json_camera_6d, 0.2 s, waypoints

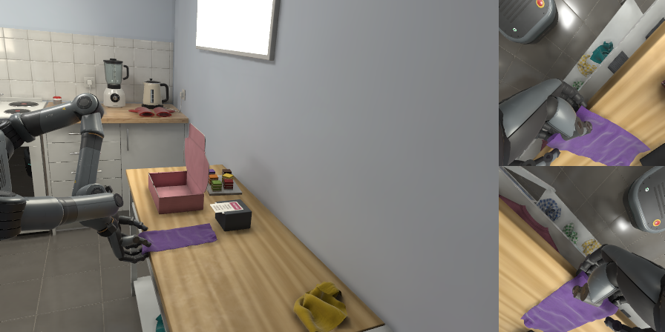R -347 278 1183, 79 19 59, -33 93 15, 19, tips 17 29 123, 25 65 124, 6 65 124, -14 64 121. L -387 242 1274, 90 30 31, 37 -89 -24, 27, tips 17 -26 124, 26 -71 125, 6 -68 124, -14 -67 121. Base. Camera 1478, 9 -94 -32
{"right": {"position": [-0.347, 0.278, 1.183], "rotation": [0.518, 0.312, -0.796, -0.331, 0.932, 0.150], "gripper": 0.019, "thumb": [0.017, 0.029, 0.123], "index": [0.025, 0.065, 0.124], "middle": [0.006, 0.065, 0.124], "ring": [-0.014, 0.064, 0.121]}, "left": {"position": [-0.387, 0.242, 1.274], "rotation": [-0.203, -0.334, 0.920, 0.375, -0.895, -0.242], "gripper": 0.027, "thumb": [0.017, -0.026, 0.124], "index": [0.026, -0.071, 0.125], "middle": [0.006, -0.068, 0.124], "ring": [-0.014, -0.067, 0.121]}, "base": [0.000, 0.000, 0.000]}

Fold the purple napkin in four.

{"right": {"position": [-0.346, 0.278, 1.184], "rotation": [0.518, 0.312, -0.796, -0.331, 0.932, 0.150], "gripper": 0.023, "thumb": [0.016, 0.026, 0.124], "index": [0.025, 0.067, 0.124], "middle": [0.006, 0.066, 0.125], "ring": [-0.014, 0.064, 0.121]}, "left": {"position": [-0.387, 0.242, 1.274], "rotation": [-0.203, -0.334, 0.920, 0.374, -0.895, -0.242], "gripper": 0.023, "thumb": [0.017, -0.031, 0.123], "index": [0.026, -0.069, 0.125], "middle": [0.006, -0.066, 0.124], "ring": [-0.014, -0.065, 0.121]}, "base": [0.000, 0.000, 0.000]}
